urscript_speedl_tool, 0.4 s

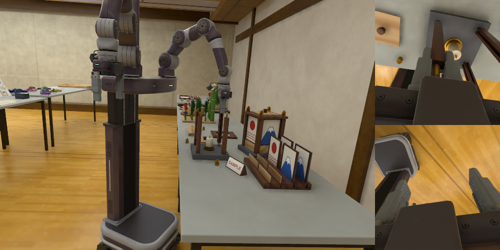R -273 94 817, 0 100 0, -45 0 -89, 94. L 212 201 1320, 0 100 0, 4 0 -100, 21. Base. Camera 443, 1 22 98, 100 -5 0

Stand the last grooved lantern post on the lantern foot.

speedl(in_tool([0.000, 0.000, 0.000, 0.00, 0.00, 0.00]), a=5) # right
rq_move(0) # right
speedl(in_tool([0.000, 0.000, 0.012, 0.00, 0.00, 0.00]), a=5) # left
rq_move(254) # left
set_base([0.000, 0.000, 0.000])
